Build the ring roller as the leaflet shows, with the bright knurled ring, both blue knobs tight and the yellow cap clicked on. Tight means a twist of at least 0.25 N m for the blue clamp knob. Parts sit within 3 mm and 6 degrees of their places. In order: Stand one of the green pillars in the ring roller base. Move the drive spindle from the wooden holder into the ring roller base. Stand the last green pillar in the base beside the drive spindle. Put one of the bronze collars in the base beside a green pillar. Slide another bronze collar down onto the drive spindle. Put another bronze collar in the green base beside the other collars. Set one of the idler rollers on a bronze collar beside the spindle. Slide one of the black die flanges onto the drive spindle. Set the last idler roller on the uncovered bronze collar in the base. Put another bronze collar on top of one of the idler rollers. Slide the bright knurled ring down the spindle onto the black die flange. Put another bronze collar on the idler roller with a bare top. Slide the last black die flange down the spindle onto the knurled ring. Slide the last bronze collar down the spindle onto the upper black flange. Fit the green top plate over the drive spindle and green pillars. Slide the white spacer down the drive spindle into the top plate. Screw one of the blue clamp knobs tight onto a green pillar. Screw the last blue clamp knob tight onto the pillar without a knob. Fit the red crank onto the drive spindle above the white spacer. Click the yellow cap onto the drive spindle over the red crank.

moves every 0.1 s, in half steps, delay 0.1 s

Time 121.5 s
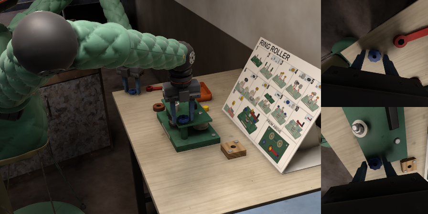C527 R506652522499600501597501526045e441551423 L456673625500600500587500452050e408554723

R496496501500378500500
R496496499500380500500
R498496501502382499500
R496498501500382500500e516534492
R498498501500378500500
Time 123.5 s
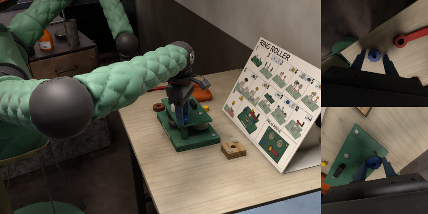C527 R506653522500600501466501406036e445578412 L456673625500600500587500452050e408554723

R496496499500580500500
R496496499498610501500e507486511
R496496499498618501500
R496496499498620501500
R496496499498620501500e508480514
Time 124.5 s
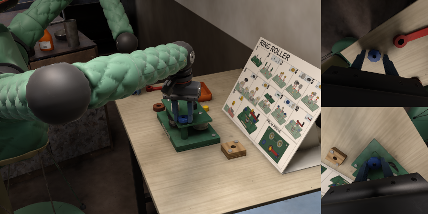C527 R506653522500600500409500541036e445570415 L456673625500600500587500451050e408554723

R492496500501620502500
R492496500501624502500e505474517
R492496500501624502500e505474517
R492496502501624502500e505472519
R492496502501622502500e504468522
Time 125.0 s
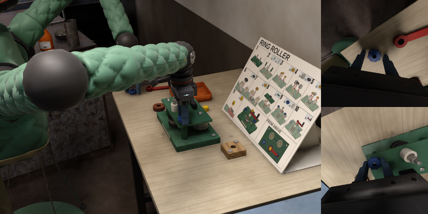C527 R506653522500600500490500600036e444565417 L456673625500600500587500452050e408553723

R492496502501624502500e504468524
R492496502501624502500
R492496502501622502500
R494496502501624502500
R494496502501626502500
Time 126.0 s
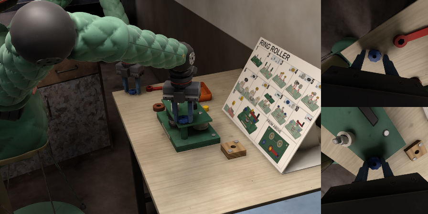C527 R506653522500600501596500473036e440546426 L456673625500600500587500451050e408554723

hold
R498496501500500500500
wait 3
R496496501500498500510
R495496503501488502500
R495496503501448502500
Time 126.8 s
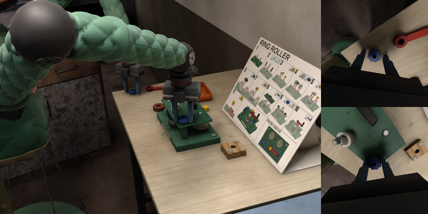C527 R506653522500600501597500474045e440546426 L456673625500600500587500452050e408554723

R496496501500408500500
R498496501500384500500
R498496501500382500500
R496498501500382500500
R496498501502384499500e517544485
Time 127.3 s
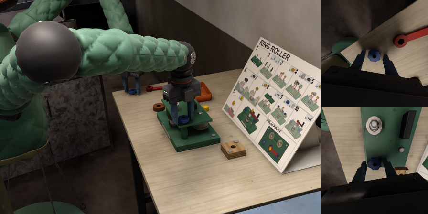C527 R506653522499600500583501555046e442554422 L456673625500600500587500451050e408554723

R496496501502380499500
R498496499501382498500
R498496499499380498500e515530496
R498498501500380500500
R498498501500380500500
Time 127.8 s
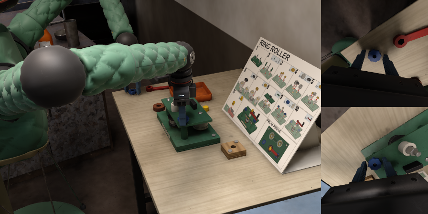C527 R506653522499600500493500600046e443564417 L456673625500600500587500452050e408554723

R496496501500382500500e514524498
R496496501500382500500
R498496501500382500500
R500496500499380498500
R498498501501382498500e509522495
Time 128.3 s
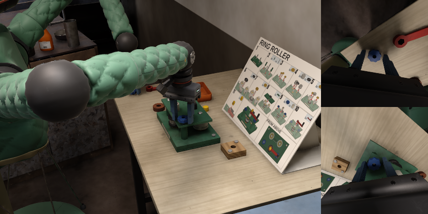C527 R506653522499600499410499544046e445570415 L456673625500600500587500452050e408554723

R498498501502380499500
R498496501500380500500e512522499
R498496501500380500500
R499496502500382500500
R499498502500382500500e511514501
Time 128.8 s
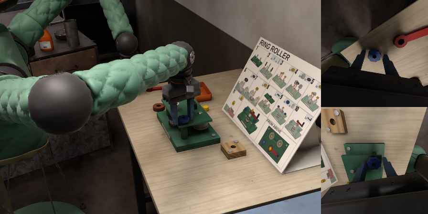C527 R506653522500600500418500443046e445576413 L456673625500600500587500451050e408554723

R499496502501390498460
R498498501502424499460
R498496501500468500460
R496496499498528501490
R496496499498576501490e506490507
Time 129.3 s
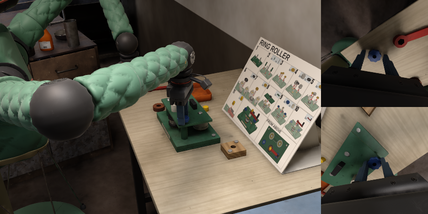C527 R506653522500600501468501405036e446578412 L456673625500600500587500452050e408554723

R496496499498604501490
R496496499498612501500
R496496499498612501500e508480514
R494496500498612501500
R494496500499612502500
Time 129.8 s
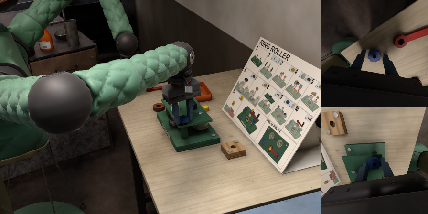C527 R506653522501600500406501465036e445575413 L456673625500600500587500452050e408554723

R494496500499614502500e508478516
R494496500499612502500
R494496500499614502500
R494496500499612502500e508476516
R494496500499610502500
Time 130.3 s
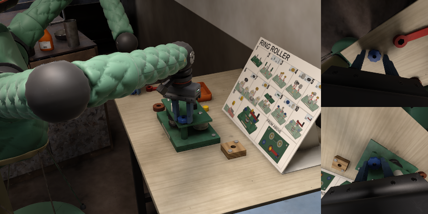C527 R506653522501600500419501558036e445570415 L456673625500600500587500452050e408554723

R492496500501612502500
R492496500501612502500
R492496500501594502500e506482515
R492496502501578504500e508488514
R492496502501570504500
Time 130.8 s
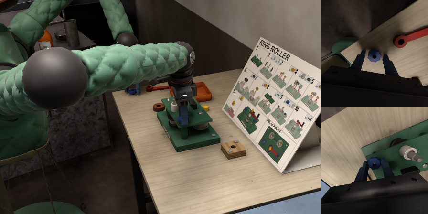C527 R506653522500600500495500600036e444565417 L456673625500600500587500452050e408553723

R492496502501564502500
R492496502501542502500
hold
hold
R492496502500518500500
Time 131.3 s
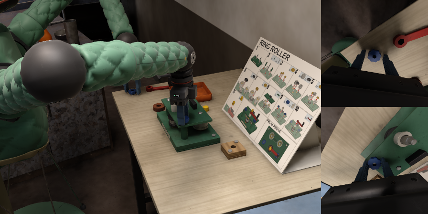C527 R506653522499600500530500595036e443562418 L456673625500600500587500451050e408554723

R492496502500534500500
R492496502501542502500
R494496502501540502500
R494496502501528502500e510498508
hold
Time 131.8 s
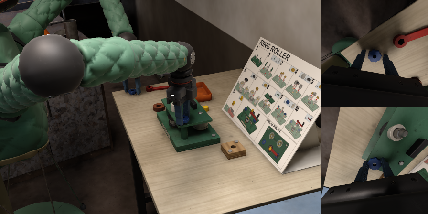C527 R506653522499600500554500584036e443560419 L456673625500600500587500452050e407554723

hold
hold
R496496501500524500500
R496496501500540500500
R498496501500534500500
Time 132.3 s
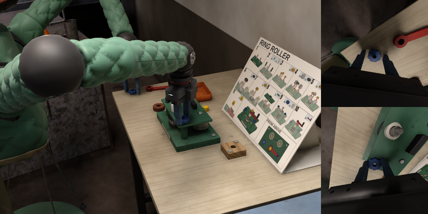C527 R506653522499600501563500578036e443560419 L456673625500600500587500452050e408553723

hold
R498498499
hold
R498498499498504501500
R498498499498522501500
R498498499498540501500
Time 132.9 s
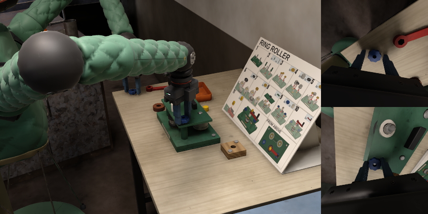C527 R506653522499600501571500570035e443558420 L456673625500600500587500452050e408553723

R498498499498550501500
R498498499498550501500
R498498499498536501500
hold
R496496499500508500500
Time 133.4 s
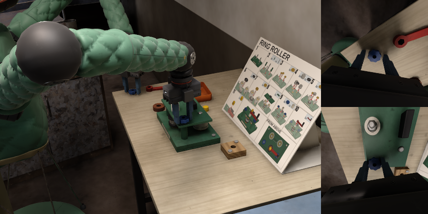C527 R506653522499600501590501543036e442554422 L456673625500600500587500452050e408553723

hold
R498496501500500500500
hold
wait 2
R498496501500500500515 L498498501500500500460
L498498501500500500460
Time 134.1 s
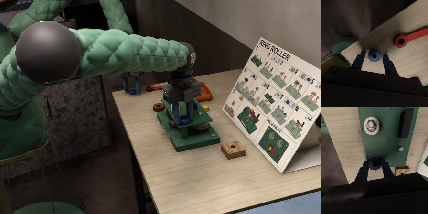C527 R506653522499600501590501543035e442554422 L456673625500600500587500451050e408553723

L498498501500500500460
L498498501500500500490
R496496501 L498496501500500500490
R498478501500504500500 L501482496500500500490
R501456498 L505464488
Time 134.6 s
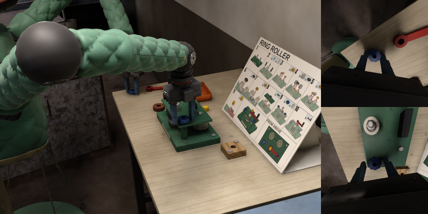C527 R506653522499600501590501543050e442554422 L456673625500600500587500452035e408553723

R522432490 L519452464499496498500
R548420479 L537452436499492498500
R573422470 L550456416500490500500e560478424
R588432464 L555456411500490500500
R594438463498500499500 L553454411500490500500
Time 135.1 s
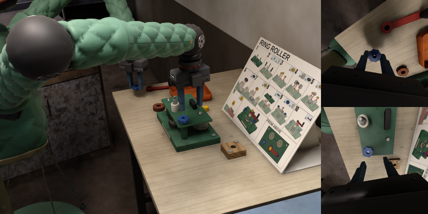C527 R515638518499600502591501541050e439551422 L463663614500600500590500455035e414548713

R592438465 L551454412498490501500
R585442469 L550454414498490499500
R579450469e535500530 L551452412499490498500
R554476477 L551454412499490498500
R527502486 L552454409500490500500
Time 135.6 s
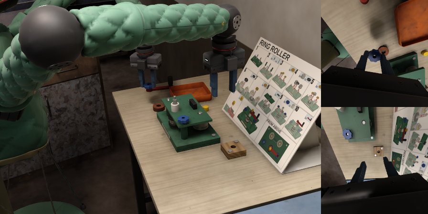C527 R538624509499600501591501542050e443548427 L477652591500600500593500464035e426543693

R507510496 L553454411500488500500
R500504500 L550454414499490498500
L543460427498492499500
L533468444498494499500e527502439
L521478463499494498500e521504455
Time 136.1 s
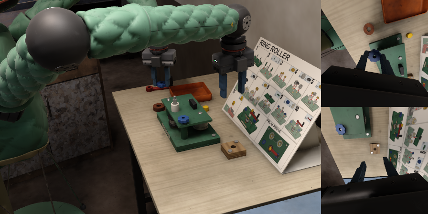C527 R543625507499600501591501542050e445549428 L491641569500600500596500472035e434541673

L513484478e516506469
L503492489e514512482
L503494495e511512489
Le512512491
hold
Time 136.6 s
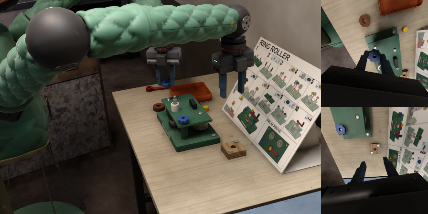C527 R543625507499600501591501541050e445549428 L494638562500600500597500474035e436540667

hold
hold
hold
L499518502
L499538502499500502500
L499552502
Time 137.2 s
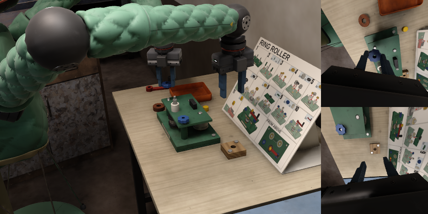C527 R542625507499600501591500541050e445549428 L494641563500600500597500474035e436540667

L499546502
L498534501
L496520501
L496510501
L496508501
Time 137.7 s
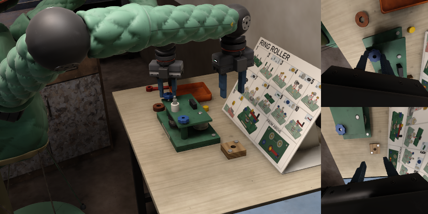C527 R543625507499600501591501541050e445549428 L495651563499600500597501475035e440545666

hold
L496504501
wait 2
L496504501500546500500
L496504501500594500500
L496504501498616501500
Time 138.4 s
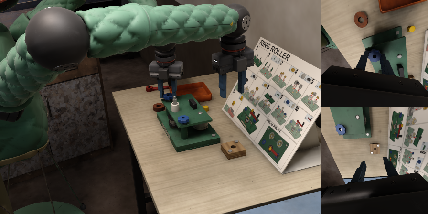C527 R543625507499600501591500541050e445549428 L495651563500600500593500464035e441547667

L496504501498618501500
L496504501498620501500e528568521
R496496501 L498504501498618501500
L498504501498620499500
L498504501498620499500
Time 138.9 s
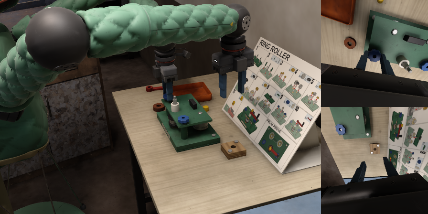C527 R542625507499600501591501541050e445549428 L495651563500600500517500401035e446561674

L498504501498622501500e522562513
L498504499498620501500
L498504499498620501500
L498504499496622501500
L498504499496620501500e516554506
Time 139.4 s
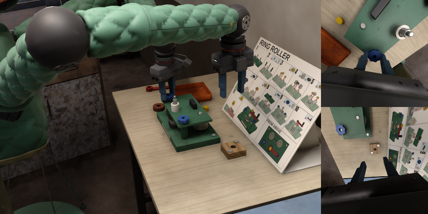C527 R542625507499600501591500542050e445549428 L495651563500600500423500436035e450573679

L498504499496622501500
L498504499498620501500
L498504499498620501500
L497504497498620501500e513552503
L495504497498620501500
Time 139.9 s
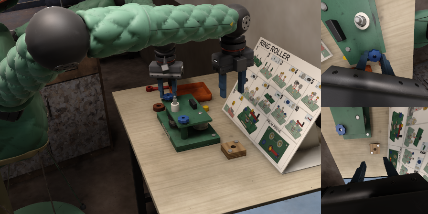C527 R543625507499600501591501541050e445549428 L495651563500600500406500535035e452583681

L495504497498622501500e512542497
L495504497499620502500
L496504499499620502500
L496502499498618501500
L496500499498620501500e509536495
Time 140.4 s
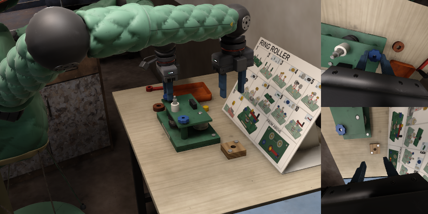C527 R543625507499600501591501541050e445549428 L495651563500600500484500599035e454591682

L496498499498622501500
L494494500498622501500
L494492500498614501500
L494490500498574501500
L494490500498530501500
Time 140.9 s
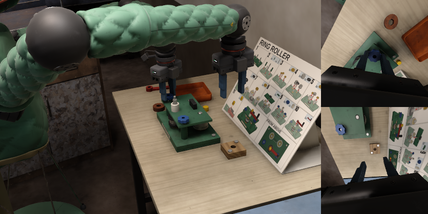C527 R543625507499600501591501541050e445549428 L495651563500600500577500564035e455598683

hold
hold
L496494501499496502510
L496496501499486502500
L496496501501448502500e501494496
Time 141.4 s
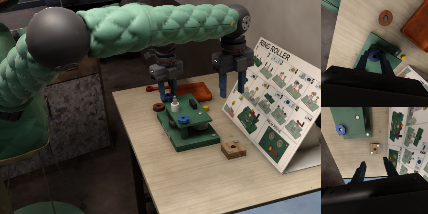C527 R543625507499600501591501541050e445549428 L495651563500600500584500554035e455598683

L496496501501408502500
L498498501500386500500
L498498501500380500500
L498498501500378500500e498482494
L498496501500378500500
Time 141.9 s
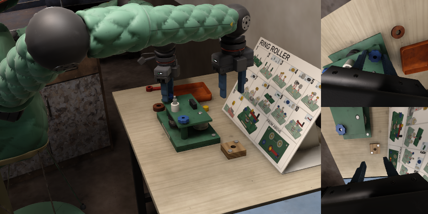C527 R543625507499600501591501541050e445549428 L495651562499600500525500597045e454594682

L496496501500380500500
L496496501498382501500e498482494
L499496502500380500500
L499496502501382502500e497474490
L498498501501382502500
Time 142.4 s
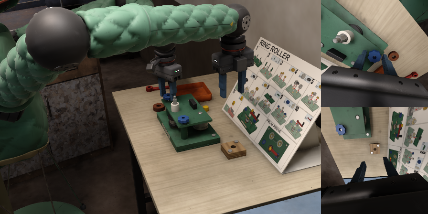C527 R543625507499600501591501541050e445549428 L495651563500600499427500569045e453587682

L498496501500384500500
L496496501500382500500
L497496503500380500500e496468485
L499496502500380500500
L498496501502380499500
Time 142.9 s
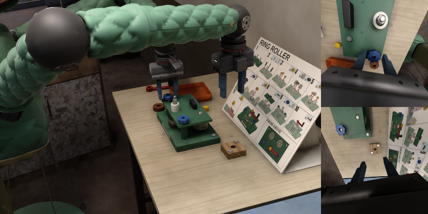C527 R543625507499600501591501541050e445549428 L495651563499600499404499471045e451578680

L496498501502382501500
L498496501500382500500e494464479
L499498502500382500500
L496496501500380500500
L496496501501382502500e492460471
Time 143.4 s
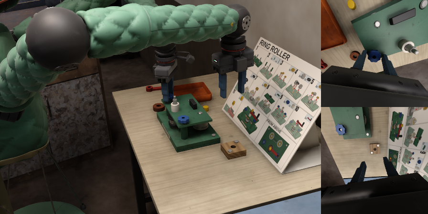C527 R543625507499600501591501541050e445549428 L495651563500600499478499402045e448566677

L496496501500388500460
L498496501500422500460
L498496501500472500463
L498498501500538500500
L498498501500592500500
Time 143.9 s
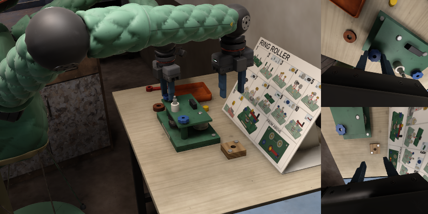C527 R542625507499600501591501541050e445549428 L495651563500600499551500414036e445557673

L498498501499616498500
L498498501499620498500
L498498501498620499500e522560511
L498498501498620499500
L498498499498618499500
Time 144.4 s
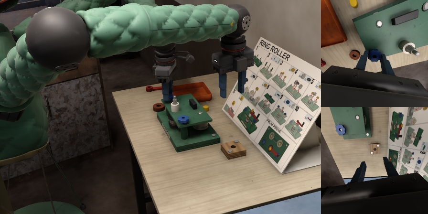C527 R543625507499600501591501541050e445549428 L495651563500600500462500407036e448568678

L498498499498618501500
L498498499498620501500e516552506
L498498499498620499500
L498498499498618501500
L498498499498618501500e513548503
